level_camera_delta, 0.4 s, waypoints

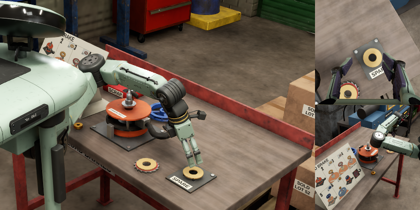R 156 928 1447, 32 94 10, 28 1 -96, 79. Base. Camera 1009, 2 46 89, 100 -5 0

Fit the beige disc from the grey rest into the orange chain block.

R499522485499510500500
